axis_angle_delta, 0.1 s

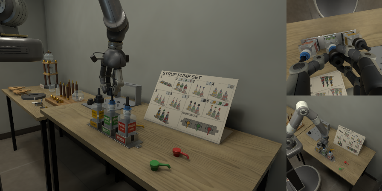R 418 -117 206, -1 14 -99, -1 99 14, 38, tips 0 -25 174, 30 12 174, 0 36 179, -30 18 175. Base. Camera 88 -882 381, 52 82 -23, 85 -53 3

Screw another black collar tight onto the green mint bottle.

position: 0.0 0.0 -1.8; rotation: -0.52 -0.84 -0.16 0.2; gripper: 2.3; thumb: 0.0 2.2 -0.9; index: 0.0 -0.1 0.0; middle: 0.0 -3.2 -0.9; ring: 0.0 -0.8 -0.2
